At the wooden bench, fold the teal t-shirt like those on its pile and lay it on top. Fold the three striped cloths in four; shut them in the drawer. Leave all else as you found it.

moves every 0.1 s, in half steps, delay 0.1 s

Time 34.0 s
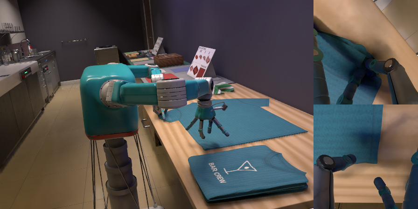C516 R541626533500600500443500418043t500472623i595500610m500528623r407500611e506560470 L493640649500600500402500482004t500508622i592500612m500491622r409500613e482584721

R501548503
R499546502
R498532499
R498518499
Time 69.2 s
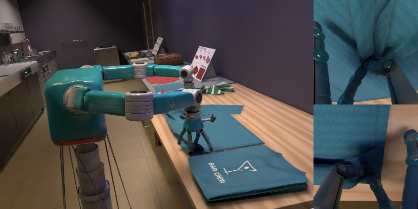C516 R527634525500600500443500418000t500494620i576500622m500506618r425500622e478569472 L542634652513599502403513482000t500505621i583500619m500494621r425500622e467574677

R502502501
L500498500
hold
R498496499
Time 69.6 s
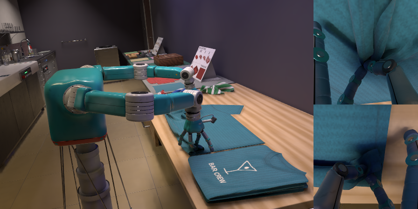C516 R528635526500600500443500418000t500494620i576500622m500506618r425500622e479569472 L543636652513599503403513482000t500505621i583500619m500494621r425500622e468575675

hold
hold
hold
hold
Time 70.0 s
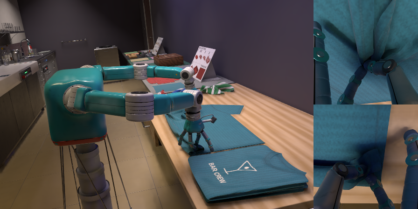C516 R528635526500600500443500418000t500494620i576500622m500506618r425500622e478569472 L543635652513599502403513482000t500505621i583500619m500494621r425500622e468575675

hold
Rt500519484i501500499m500473476r499500499 Lt500478482i503500498m500531471r499500500
Rt500507493i508500496m500487490r492500496 Lt500492492i504500497m500516486r492500496
Rt500487501i515500491m500511502r486500492 Lt500513500i509500493m500491499r488500494
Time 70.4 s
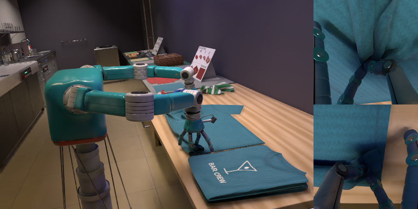C516 R528635526500600500443500418000t500494620i576500622m500506619r424500622e478569472 L543635652513599502403513482000t500506621i584500618m500494621r424500621e468575675

Rt500477503i515500490m500524504r486500491 Lt500523502i508500494m500477502r483500489
Rt500476504i513500491m500527505r489500493 Lt500526504i508500494m500473505r487500491
Rt500486503i508500494m500519504r491500494 Lt500516503m500480504r491500493
Rt500496501i505500496m500507501r494500495 Lt500505501m500492502r495500496
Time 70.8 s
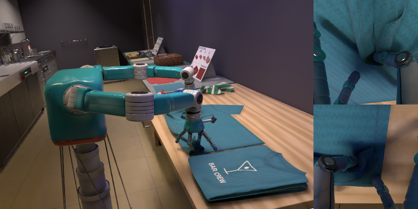C516 R528635525500600500443500418035t500474622i591500613m500523622r410500614e478569472 L543635652513599503403514482034t500525622i588500615m500478622r409500613e468575675

Ri502500498r497500497 Lm500498500
Rr497500498 Li503500497r499500499
Ri503500497 Li503500497
Lt500499500
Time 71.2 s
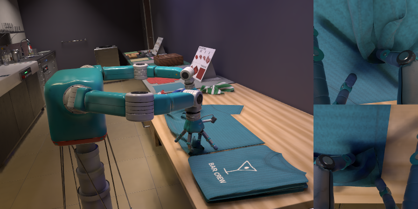C516 R528635525500600500443500418046t500470623i594500611m500530623r406500610e478569472 L543635652513599503403514482047t500530623i591500613m500470623r404500609e468575675

Rr499500499 Lr499500499
Ri502500498
R498492499 L498492499
R498482499 L498482499
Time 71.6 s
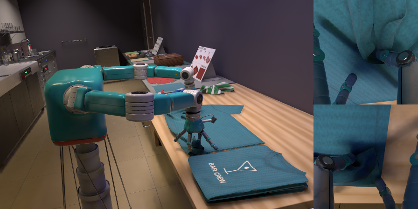C516 R528635525500600500443500418046t500470623i594500611m500530623r404500608e478569472 L543635652513599503403513482046t500529623i590500614m500470623r405500610e468575675

R500466500i502500498 L497468501
R502452501 L496452500499500502500
R504444500 L495442502500500504500
R507442499i502500498 L494440503499500506500
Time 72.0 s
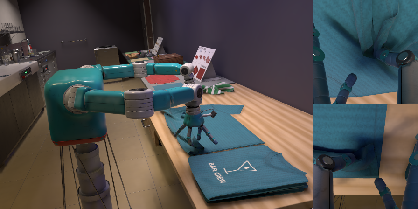C516 R528627526500600500443500418046t500470623i593500612m500530623r404500609e478567472 L543628652512599502402512482046t500529623i590500614m500470623r405500610e468572676

R512444499e501474507 L491440504498500508500
R518448500 L485442508498500508500
R524452501i502500498 L478446511499500511500
R531456501 L475448514499500511500
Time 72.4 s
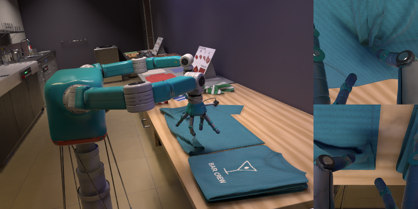C516 R532616526500600500443500418046t500470623i592500612m500530623r404500609e479561474 L540616654506600501402506482046t500529623i590500614m500470623r405500610e468565675

R530462500i502500498 L475454514498500508500
R521474502 L478466511499500506500
R513486500 L486480506
R505494498 L493490501
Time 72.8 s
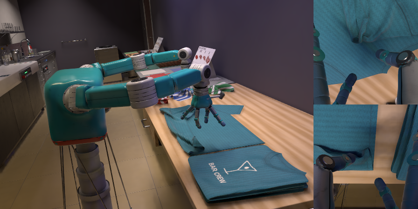C516 R537609526500600500443500418046t500470623i590500614m500530623r404500609e482559478 L536608656501600500402501482046t500529623i590500614m500470623r405500610e467561679

hold
hold
hold
B505500497
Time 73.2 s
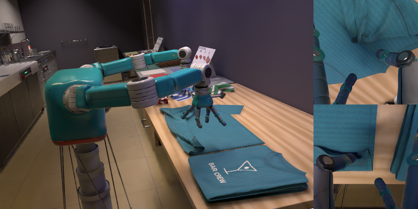C516 R538609526500600500443500418046t500470623i590500614m500530623r404500609e482559478 L535607656500600500402500482046t500529623i590500614m500470623r405500610e466560679

B516500490
B529499481
B541499473
R501500498 L504500497 B551498469
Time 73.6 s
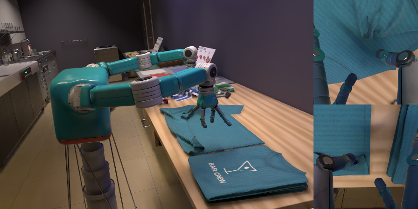C516 R543609524500600500441500419046t500470623i590500614m500530623r404500609e486559477 L544607654501600500401501484046t500529623i590500614m500470623r405500610e476560679

R500498500 B557496467
R501498498 B560495468
B561494475
B556494482
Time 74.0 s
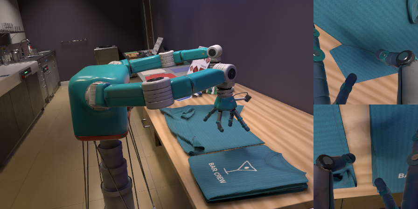C516 R559609508500600500430500428046t500470623i590500614m500530623r404500609e495559471 L579607637500600500400500498046t500529623i590500614m500470623r405500610e510560672

R499496502 L496496503 B549493489
L493494501 B539492499
B527492508
B514491517
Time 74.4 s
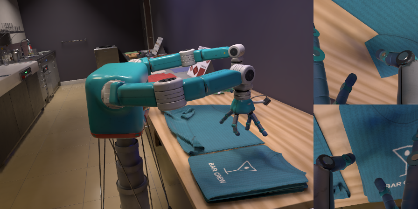C516 R571609497500600500424500435046t500470623i590500614m500530623r404500609e503559465 L602608623500600500400500508046t500529623i590500614m500470623r405500610e539560664

hold
hold
hold
R499500497
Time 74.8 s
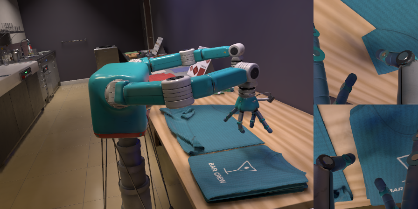C516 R575609501500600500426500432046t500470623i590500614m500530623r404500609e510559467 L602607628500600500400500504046t500529623i590500614m500470623r405500610e540560666

hold
hold
hold
hold
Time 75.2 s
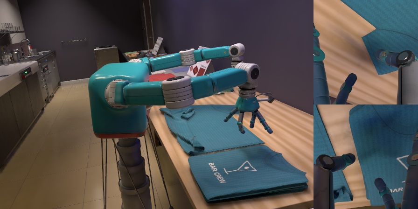C516 R575609501500600500426500432046t500470623i590500614m500530623r404500609e511559467 L602607628500600500400500504046t500529623i590500614m500470623r405500610e540560666

hold
R508498515500492500500 L500498513500498500500 B500500500
R518498530500484500500t500501500i506500495 L503500529500496500500
R527500544500476500500i504500497m500499500 L506504544500494500500
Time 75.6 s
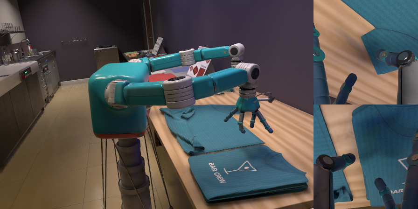C516 R577609503500600500429500429046t500470623i590500614m500530623r404500609e511560468 L602608630500600500400500503046t500529623i590500614m500470623r405500610e540560667

R534504552500468500500i506500495 L510510550500494500500m500501500
R536508555500464500500t500505499i503500498m500494499r501500501 L510516553500494500500
R535508557499462497500t500501500i502500498m500500501r499500500 L509518552500492500500
R533512554499462497500m500500501 L508522549500492500500
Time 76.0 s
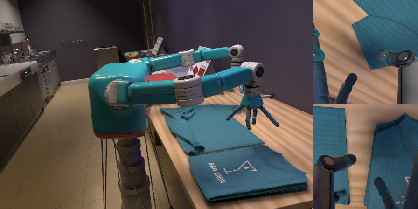C516 R584611514499600500448500415041t500473623i595500610m500527623r404500609e520561477 L604611641500600500400500498046t500529623i590500614m500471623r405500610e539562673

R530518550501462498500t500499500m500501500 L508526545500492500500
R529520547500462500500i501500499 L508530540500492500500
R527522544500462500500t500501500m500499500 L508532536500492500500
R523524537501462498500m500499500 L507534533500492500500
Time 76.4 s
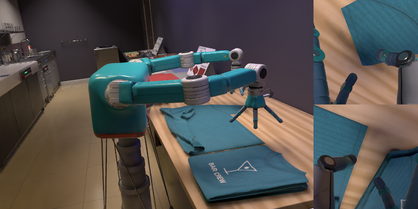C516 R591615525499600500475500403042t500472623i596500609m500528623r405500609e527564488 L607617651500600500400500492045t500529623i590500614m500471623r405500610e539565677

R523528534501464498500 L506536528500492500500
R522542532499468497500 L506542523500492500500
R518554530498472499500 L507550522501492498500
R515558524500478500500 L505548516501492498500
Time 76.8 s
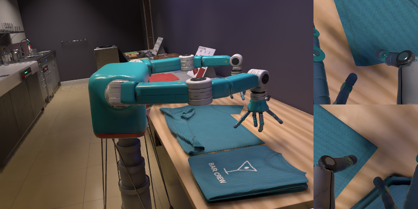C516 R596624533500600500501500400040t500473623i596500608m500527623r405500609e531568497 L608627657500600500401500486045t500529623i590500614m500471623r405500610e539570678

R509556516500484500500 L502542510500494500500
R506544510501490498500 L500532504
R502528505501494498500 L501520503500498500500
R498512504 L499508502
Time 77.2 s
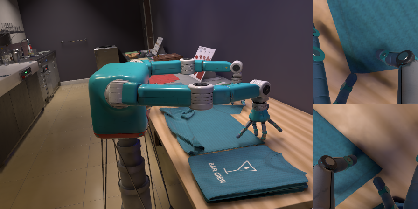C516 R599635536500600500512500401040t500473623i596500608m500527623r405500609e533575504 L609636659500600500402500482045t500529623i590500614m500471623r405500610e539575677

R499502502500498500500
hold
R498496499
hold
